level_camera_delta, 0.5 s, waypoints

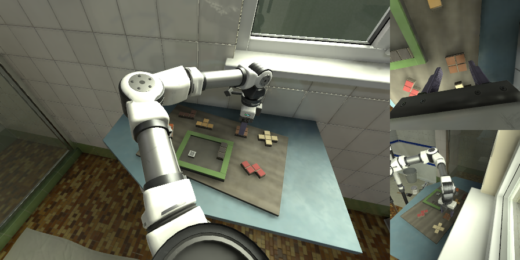R 194 498 490, -1 100 -1, 30 1 95, 63. Base. Camera 555, 0 73 68, 100 0 0

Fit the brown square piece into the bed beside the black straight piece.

R502501502501500500500 B499500499
